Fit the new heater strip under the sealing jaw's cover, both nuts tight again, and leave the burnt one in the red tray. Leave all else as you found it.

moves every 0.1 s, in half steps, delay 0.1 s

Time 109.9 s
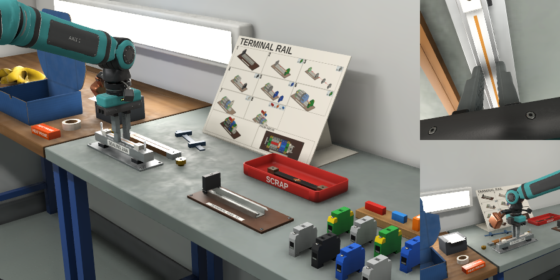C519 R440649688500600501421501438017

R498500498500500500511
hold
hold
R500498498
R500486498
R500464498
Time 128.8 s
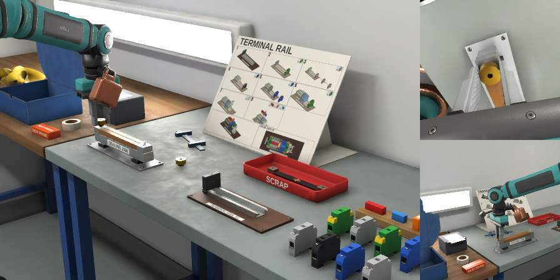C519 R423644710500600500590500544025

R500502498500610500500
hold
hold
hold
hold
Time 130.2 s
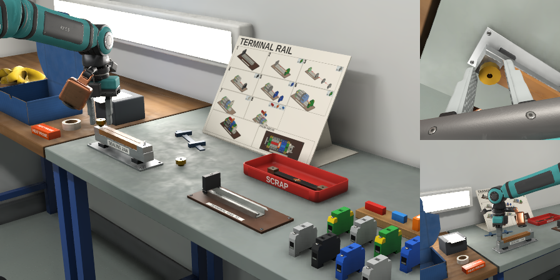C519 R424644710500600500599500487036

R498498498500496500500
R498498498500462500500
R498500498500418500500
R500500500500378500500
R500500500500358500500
R500500500500350500500
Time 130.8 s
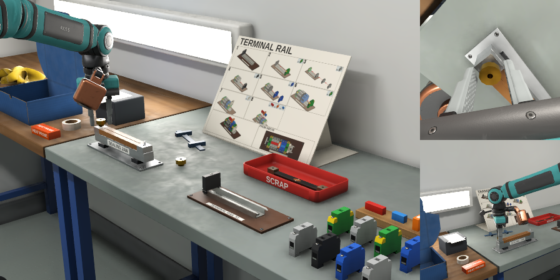C519 R423644710500600500596500529036

R498498498502346500500
R498498498502346500500
R498496498502346500500
R500496498500346498500
R500498498500346498500
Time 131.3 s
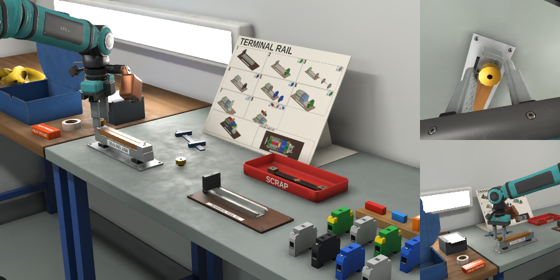C519 R423644710499600500523500597036

R500498498500346500500
R500498498502346500500
R500496498502346500500
R500496498502346500500
R498496498500346500500
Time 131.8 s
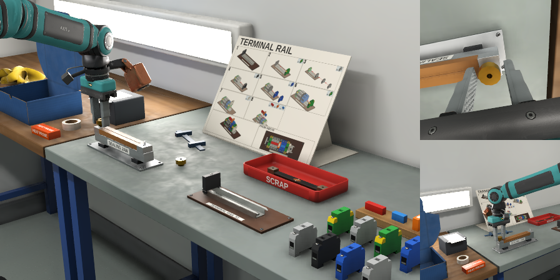C519 R424644710500600500428500569036

R500498498500346500500
R500498498500346500500
R500498498500346500500
R500498498500346500500
R500498498500346502500
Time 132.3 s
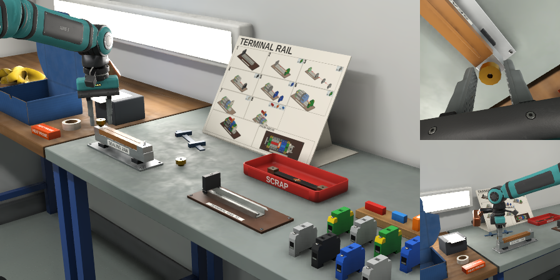C519 R423644710501600500404500472036

R500498498500346502500
R500498498500346502500
R498496500500346500500
R498496500500348500500
R498496500500364500500
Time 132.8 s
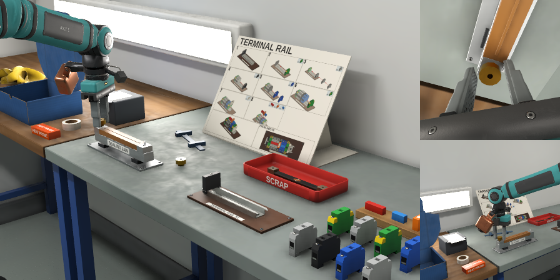C519 R423644710500600500476500403036

R500498498500388500500
R500498498500426500500
R500498498500460500500
hold
R500498498500494500464
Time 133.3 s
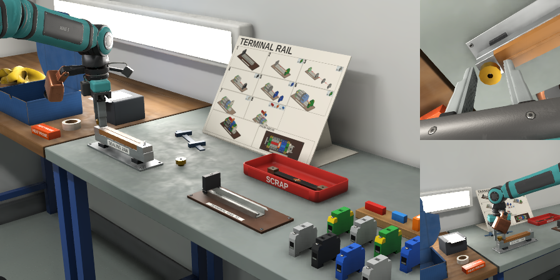C519 R423644710500600500537500407036

hold
R500498498500500500500
hold
R498498498500504500500
R498498498500538500500
R498498498500584500500
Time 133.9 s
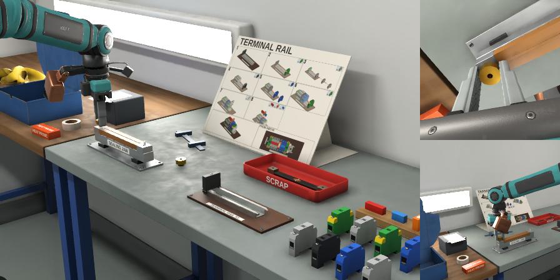C519 R424644710500600500537500407025

R498498498500622500500
R500498498500644500500
R500498498500650500500
R500498500500654500500
R500498500500654500500
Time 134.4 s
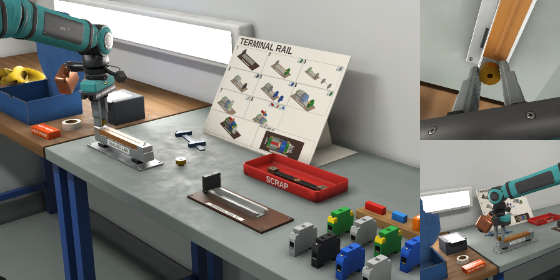C519 R424644710500600500456500410025

R498498500500654500500
R498498500500654500500
R498498500500654500500
R500498500500654500500
R500498500500654500500
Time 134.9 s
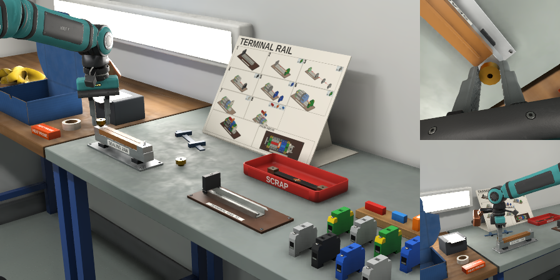C519 R423644710500600500400500493025

R500498500500654500500
R500498500500654500500
R500498500500654500500
R500498500500654500500
R500498500500654500500
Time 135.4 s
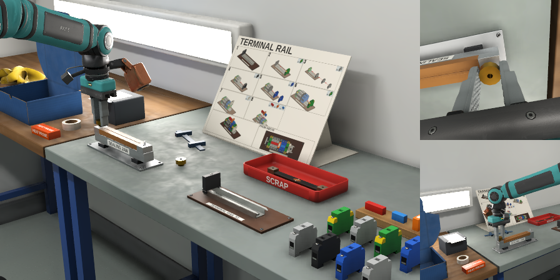C519 R423644710500600500444500583025

R500498500500654500500
R500498500500654500500
R500498500500654500500
R500498500500654500500
R500498500500654500500
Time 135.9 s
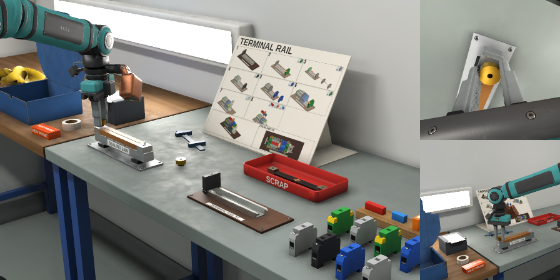C519 R423644710500600500543500590025

R500498498500654500500
R500498498500654500500
R500498498500642500500
R500498498500624500500
R500498498500588500500
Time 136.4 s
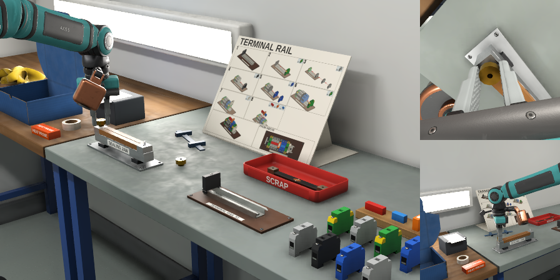C519 R423644710500600500599500510025

hold
hold
hold
hold
hold
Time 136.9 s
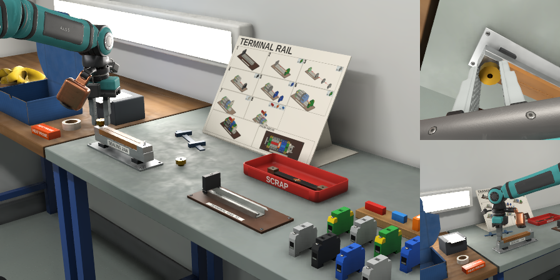C519 R423644710500600500598500481025

R500498498500500500511
hold
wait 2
R498498500500498500500
R498498500500462500500
R498498500500418500500
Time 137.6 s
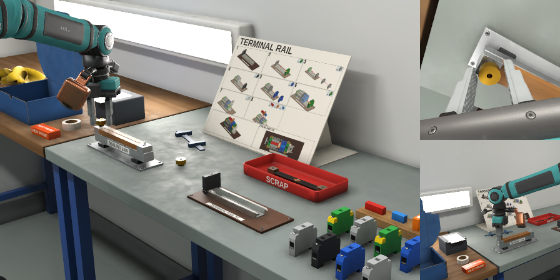C519 R424644710500600500598500481036

R500498498500378500500
R500498498500356500500
R500498498500348500500
R498498498502346498500
R498498498502346498500
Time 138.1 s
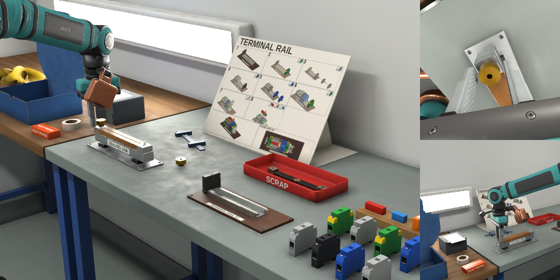C519 R424644710499600500586501552036

R498496498502346500500
R500498498500346500500
R500498498500346500500
R500498498500346500500
R500496498502346500500
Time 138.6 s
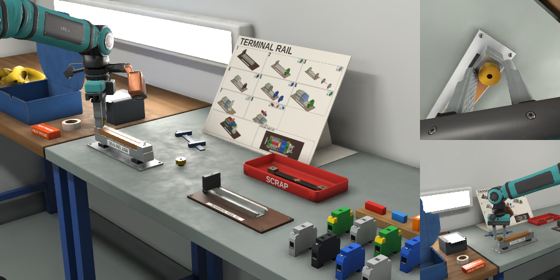C519 R423645710500600500498500600036

R500496498502346500500
R500498498502346500500
R500498498502346500500
R498498498502346500500
R498498498500346500500
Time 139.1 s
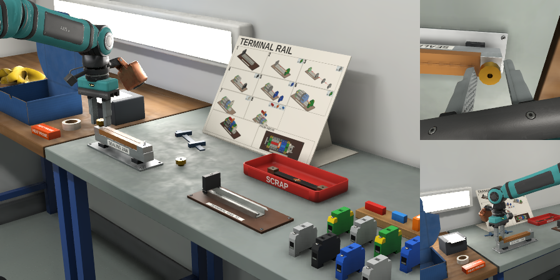C519 R424644710500600500413500548036

R498498498500346500500
R500498500500346500500
R500498500500346500500
R500498498500346500500
R500498498500346500500
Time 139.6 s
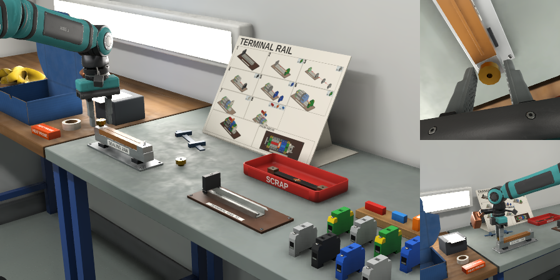C519 R423644710500600500414500449036

R500498498500346502500
R500498498500348502500
R500498498500364500500
R500498498500388500500
R500496498500426500500
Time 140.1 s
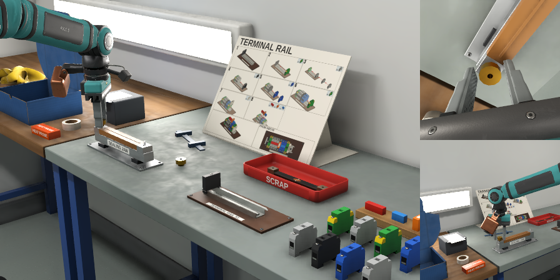C519 R423644710500600500500500400036

R500498500500460500500
hold
R498498498500496500464
hold
hold
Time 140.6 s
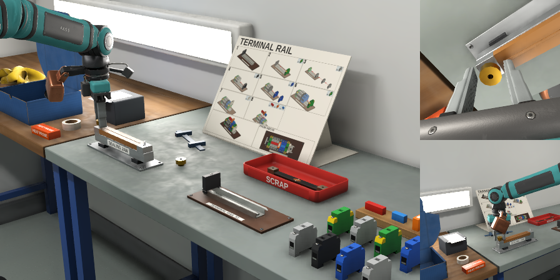C519 R424644710500600500532500405035

R498498498500500500500
R498498498500502500500
R498498498500538500500
R498498498500584500500
R498498498500624500500
